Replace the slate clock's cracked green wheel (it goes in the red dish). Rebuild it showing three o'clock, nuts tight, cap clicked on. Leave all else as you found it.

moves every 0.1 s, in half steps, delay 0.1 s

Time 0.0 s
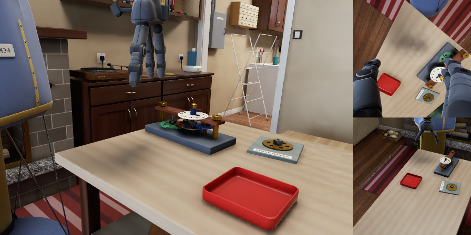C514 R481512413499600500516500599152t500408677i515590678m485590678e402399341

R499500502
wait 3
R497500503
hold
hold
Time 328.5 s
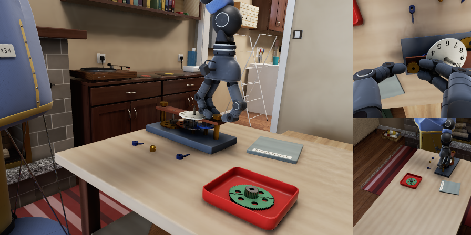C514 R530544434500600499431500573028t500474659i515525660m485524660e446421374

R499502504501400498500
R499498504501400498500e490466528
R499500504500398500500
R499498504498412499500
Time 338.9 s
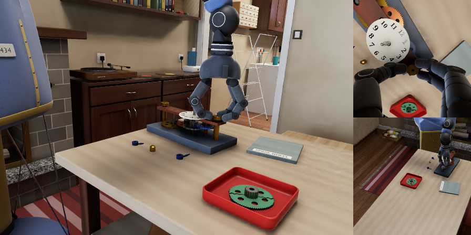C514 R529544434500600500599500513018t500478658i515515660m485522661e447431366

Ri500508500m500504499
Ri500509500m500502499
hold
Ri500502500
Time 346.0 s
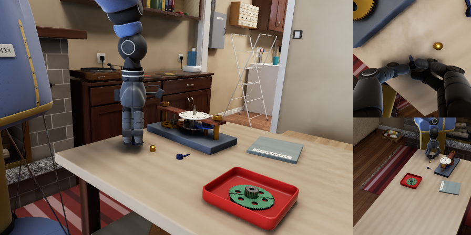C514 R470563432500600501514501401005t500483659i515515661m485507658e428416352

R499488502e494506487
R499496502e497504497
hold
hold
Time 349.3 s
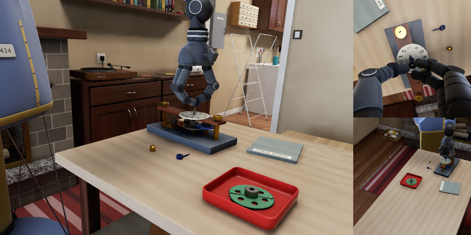C514 R513536446500600500412500452005t500483659i515515661m485507658e441418369

R499512502
R497510501
R497508501
R499506504t500503499i500493496
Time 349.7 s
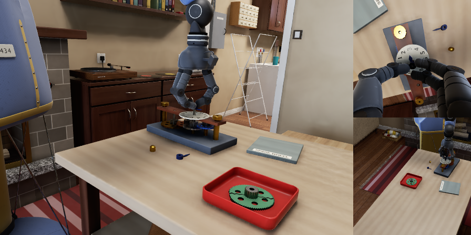C514 R513538446500600500412500452005t500483659i515515661m485507658e442419369

hold
hold
R499510504500506500500
R499518504500512500500
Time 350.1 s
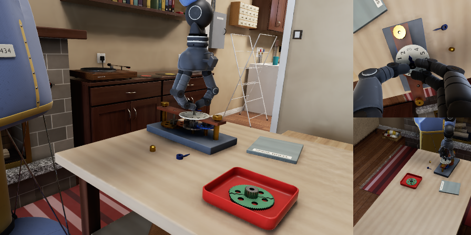C514 R513539446500600500412500452005t500484659i515515661m485507658e442419369

R499518504
R499514504500504500500
hold
hold
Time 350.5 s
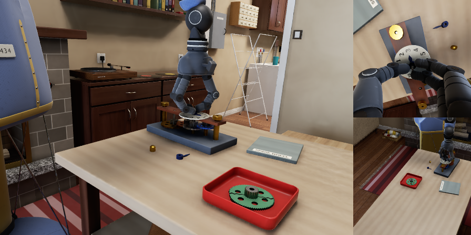C514 R513542446500600500409500458005t500484659i515515661m485507658e443422369

Rt500502499i500495497
Rt500501500i500498499
Rt500499500i500501500m500501500
Rt500497500i500502500m500503500
R499502502t500496500i500504500m500504500
Rt500495500i500505500m500505500
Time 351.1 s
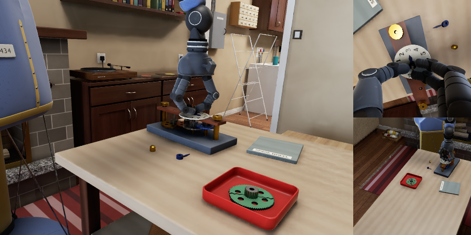C514 R513543446500600500409500458007t500483659i515516661m485508658e444422369

Rt500495500i500506500m500511501
Rt500497500i500503499
hold
Rm500503501
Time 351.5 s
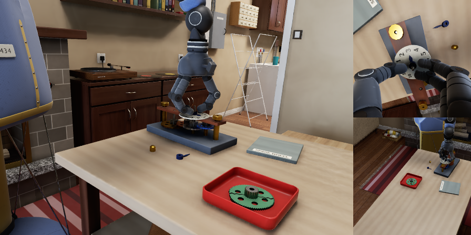C514 R513543446500600500409500458020t500477659i515521661m485518659e444422369

hold
hold
R497498501m500501500
R497492501
R497484501
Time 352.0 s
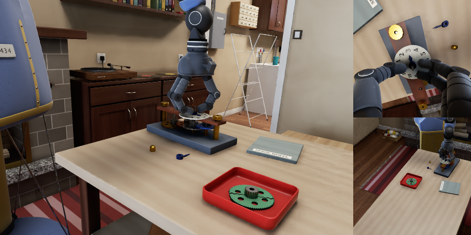C514 R513542446500600500409500458022t500477659i515521660m485521660e443422369

R499472502498498499500
R498464499498494499500e487472506
R491468484500474500500e479468495
R487478466500450500500
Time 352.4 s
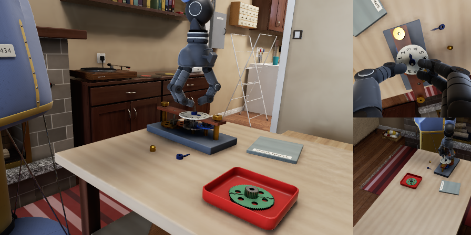C514 R513537446500600500410500456022t500477659i515521660m485521660e441418369

R483494447500432500500
R479506440500418500500
R480516438498414499500e466480471
R479522440498414499500e467480473
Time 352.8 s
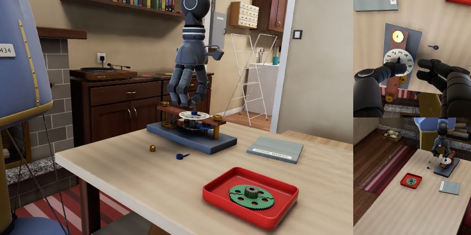C514 R509535433500600501449501414022t500477659i515521660m485521660e434413362

R477528439497412501500e470488470
R478538437497412501500e475496470
R482546438500416500500e479508465
R481558445500424500500e490544445
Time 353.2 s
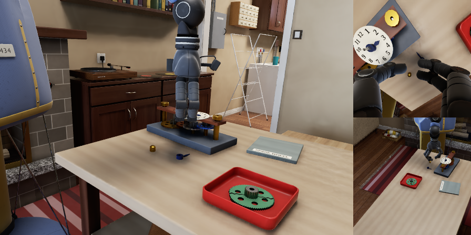C514 R505542419500600500514500401022t500477659i515521660m485521660e427410356

R483564453498436499500e501574437
R491556471498462499500e507560458
R495538490500484500500
R497518503
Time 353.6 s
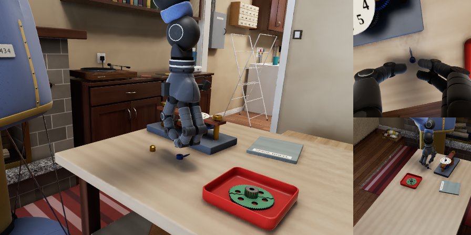C514 R502555410500600501551501414022t500477659i515521660m485521660e427422345

hold
hold
hold
hold
R499500502500504500500
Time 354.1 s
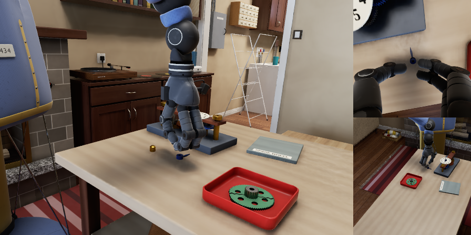C514 R502556410500600501552500415022t500477659i515521660m485521660e427423344

R499498504500526500500e503522486
R497496503500550500500e504542476
R497500503500564500500
R498504506500566500500
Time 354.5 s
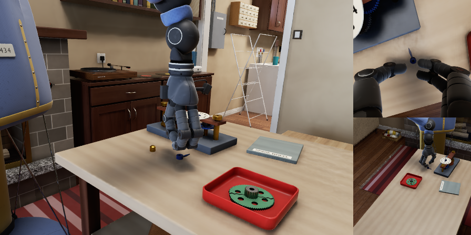C514 R502555410500600501534501406022t500477659i515521660m485521660e428428341

R498502506498542499500
hold
hold
hold
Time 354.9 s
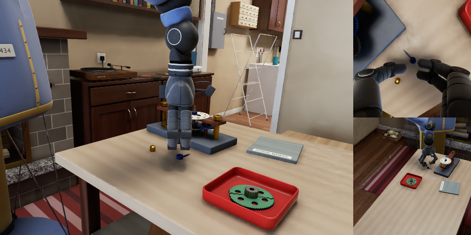C514 R502556411500600500503500400022t500477659i515521660m485521660e428431340

R500510500
R500522500500498500500
R499528502
R499528502
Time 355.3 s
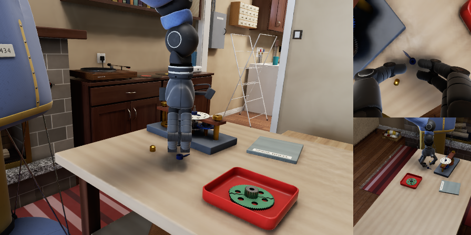C514 R502558410500600500504500400022t500477659i515521660m485521660e429433340

R499522502
R499516502
hold
R497502501
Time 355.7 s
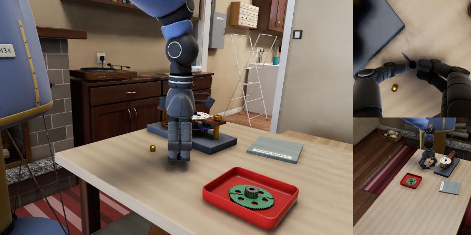C514 R502563411500600500504500400022t500477659i515521660m485521660e430435340

hold
hold
Rt500505500i500496500m500496500
Ri500495500m500495500
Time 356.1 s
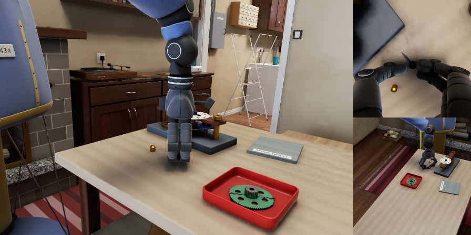C514 R502563410500600500504500400022t500477659i515521660m485521660e430436340

Rt500505500i500495500m500495500
Rt500504500i500495500m500495500
Ri500495500m500495500
Rt500503500i500499500m500495500
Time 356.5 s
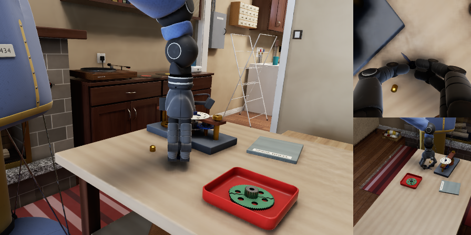C514 R502563410500600500504500400011t500482659i515516660m485516660e430436340

Rt500498500m500495500
Ri500501499m500495500
Rm500495500
Rt500503498i500498499m500500499
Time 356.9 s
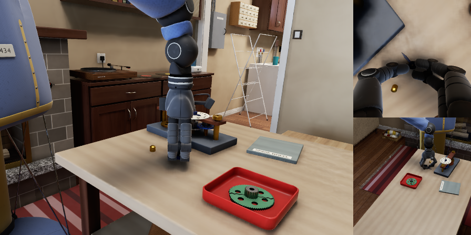C514 R502563410500600500504500400008t500482659i515516660m485509660e430436340

Rt500506498i500496499m500500499
Rt500506500i500495500m500499500
Rt500501500i500499500m500499500
Rt500501499i500498498m500498499
Rt500502498i500496497m500498499
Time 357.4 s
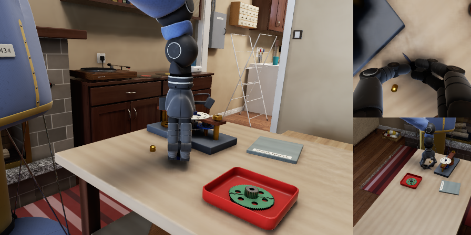C514 R502563411500600500504500400004t500485659i515515661m485508660e430435340

hold
Rt500503499i500495498m500498500
R499498502
R499494502m500498500
R499488502t500503499i500495498
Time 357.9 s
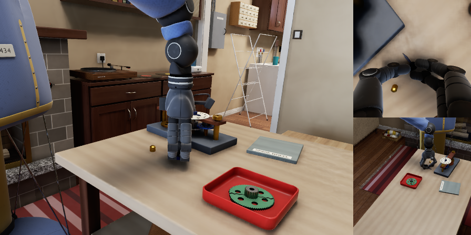C514 R502563410500600500504500400002t500485658i515515660m485505659e430436340

R497486501t500503498m500498499
R497490501t500502499i500499500m500499500
Rt500501500
hold
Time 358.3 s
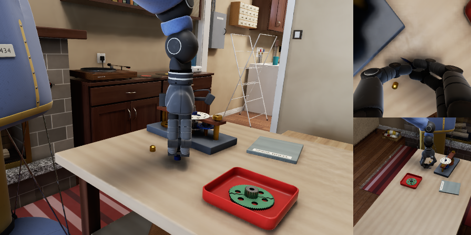C514 R502561410500600500504500400000t500488656i515510658m485504659e430434340

Rt500501500i500499500
R499502504t500502500
R499506504t500502499i500498499m500499499
R499510502t500502499
R499510502i500498500
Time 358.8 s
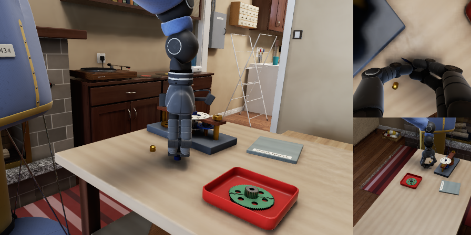C514 R502561411500600500504500400000t500490657i515510659m485504659e430435340

R497508501i500499500
hold
hold
hold
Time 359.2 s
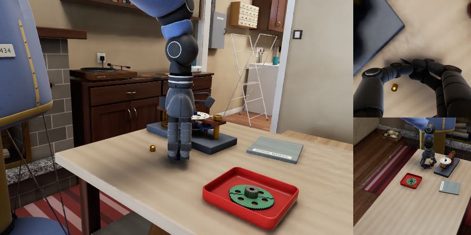C514 R502563410500600500504500400000t500490656i515508658m485504658e430435340

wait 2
R499500502t500499501i500502501m500502501
Rt500494501i500507501m500510501
Rt500488502i500512502m500516502
Rt500488502i500511501m500516502
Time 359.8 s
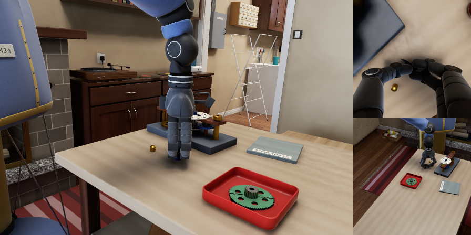C514 R502563410500600500504500400000t500489657i515510659m485506658e430435340

Rm500513502
Rm500510502
hold
Rm500501500
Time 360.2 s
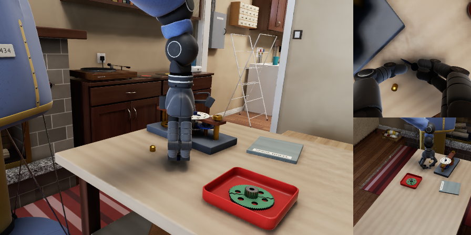C514 R502563410500600500504500400021t500477659i515521660m485521660e430435340

Rm500498500
Rm500497500
R497496501
R497490501
R499484504
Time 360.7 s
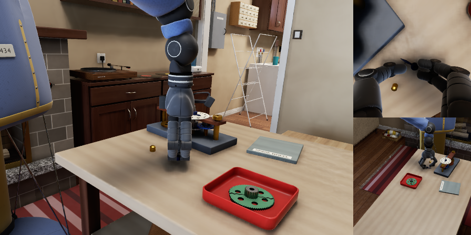C514 R502562410500600500504500400023t500477659i515521660m485522660e430435340

R499478504
R499476502
R499478502
R499486502
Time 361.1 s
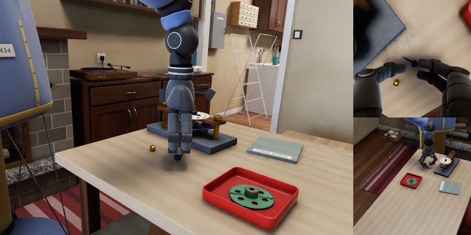C514 R502557410500600500504500400022t500477659i515521660m485522660e429433340

hold
hold
hold
hold
R496498501500488500500
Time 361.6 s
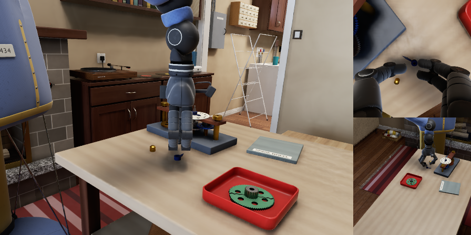C514 R502556410500600500504500400022t500477659i515521660m485522660e428432340

R495496496500474500500
R492498493500460500500
R490504492500454500500e492486499
R493504495500470500500e495490502
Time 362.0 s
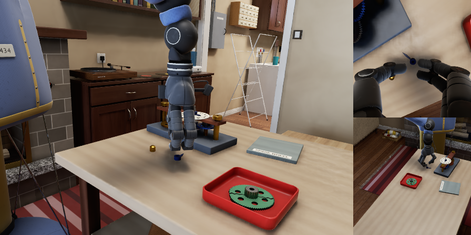C514 R501556409500600500527500404022t500477659i515521660m485522660e427431339

R498502499498490499500
R499500502
R499498504500500500500
R497502503
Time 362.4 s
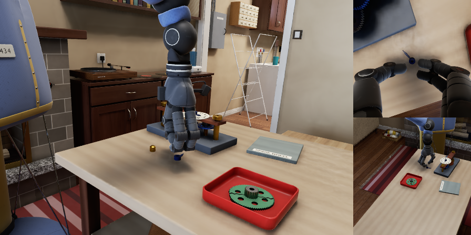C514 R501556408500600500536500407022t500477659i515521660m485522660e427430340

R497510503
R499518504
R499526502
R499528502
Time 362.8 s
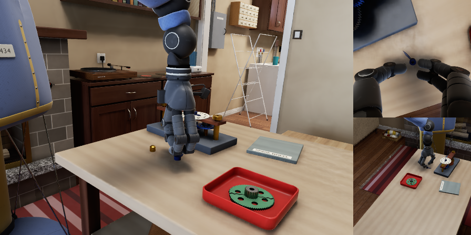C514 R501559409500600500536500407022t500477659i515521660m485522660e427431339

R499524504
R499516504
hold
R497502501
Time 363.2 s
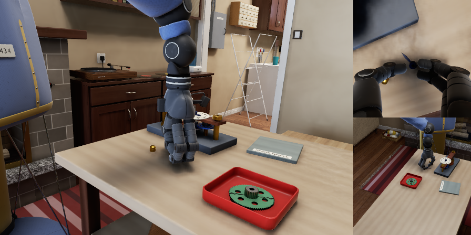C514 R501563409500600500536500407022t500477659i515521660m485522660e429434339

hold
hold
Rt500504500i500496500m500496500
Rt500505500i500495500m500495500
Ri500495500m500495500
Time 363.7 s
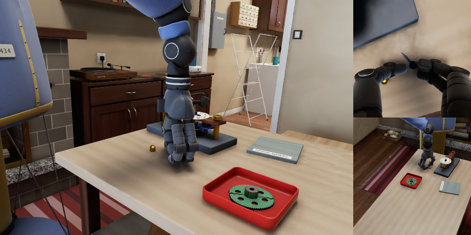C514 R501564409500600500536500407021t500478659i515521660m485521660e429434339

Rt500504500i500495500m500495500
Rt500503500i500495500m500495500
Rt500504500i500495500m500495500
Rt500498500i500500499m500495500
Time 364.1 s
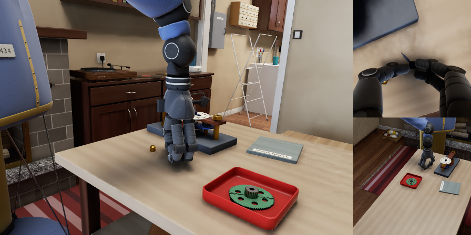C514 R501564409500600500536500407010t500483659i515515660m485515660e429434339

Rt500498499m500495500
Rt500501499i500498499m500498500
R499500502t500504499i500497500m500500499
Rt500505498i500496499m500500498
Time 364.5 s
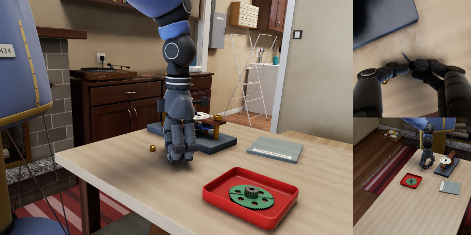C514 R501564409500600500536500407008t500482659i515514660m485509660e429434339

Rt500503499i500497499m500500499
Ri500496498m500499500
R497498501
R497494501
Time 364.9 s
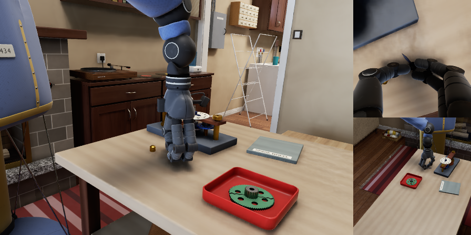C514 R501563409500600500536500407005t500484658i515514661m485509659e429434339

R499488502t500502499i500496498
R499486502i500499500
R499490504
Rt500502500i500499500
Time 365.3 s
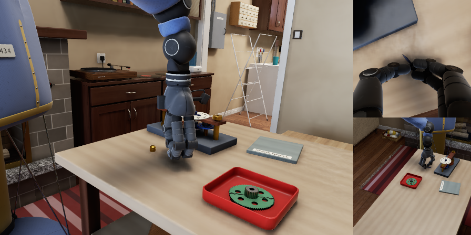C514 R501561409500600500535500407002t500485658i515511659m485509659e428433339

Rt500501500
hold
Rt500502499i500498499m500499499
R497506501t500501500i500499500m500499500
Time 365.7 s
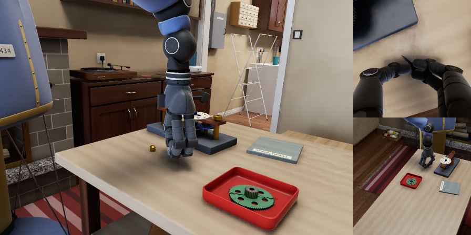C514 R501561409500600500536500407001t500486658i515511659m485509660e428433339

R497510501t500501500i500499500m500499500
R499512502t500501500i500499500m500498500
R499508502i500498500
Rt500502499m500498499
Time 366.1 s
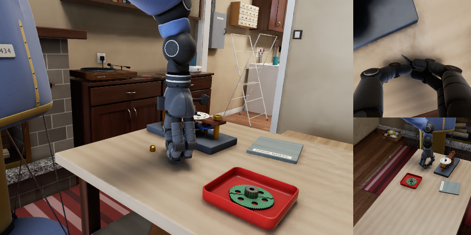C514 R501563409500600500535500407000t500488658i515509659m485508659e429434339

Rt500502499m500498499
Rt500503499i500498499m500498499
hold
Rt500501500i500499500
Rt500497501i500503501m500503501
Rt500491502i500510502m500510501
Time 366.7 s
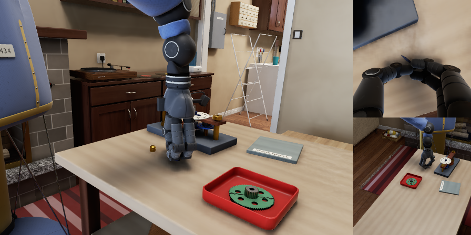C514 R501563409500600500535500407000t500491656i515506658m485506658e429434339

Rt500487502i500515502m500515501
Rt500488502i500514502m500513501
Ri500511502
Rt500498500i500509502
